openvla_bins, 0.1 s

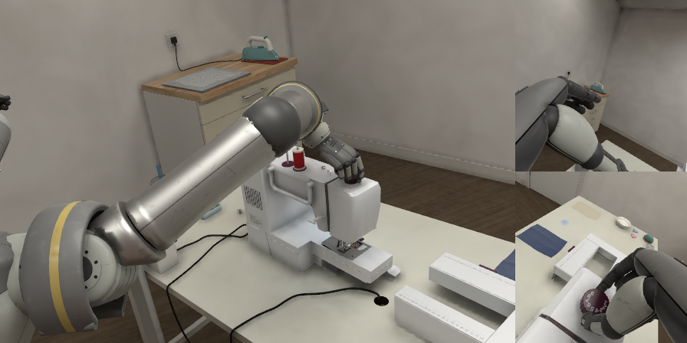R 212 12 1073, 33 74 59, 70 23 -68, 15, tips 13 19 104, 13 58 105, 5 36 55, -8 34 50, -18 33 45. L -547 -126 1019, 89 9 45, 27 68 -68, 81, tips 13 10 103, 18 -89 104, 3 -89 105, -11 -90 102, -24 -88 86. Camera 808, -13 -89 -44

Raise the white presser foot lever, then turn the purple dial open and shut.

129 128 128 119 100 118 1 128 128 128 128 128 128 128 128 128 128 128 128 128 128 128 128 128 128 128 128 128 255 128 128 128 128 128 128 128 128 128 128 128 128 128 128 128
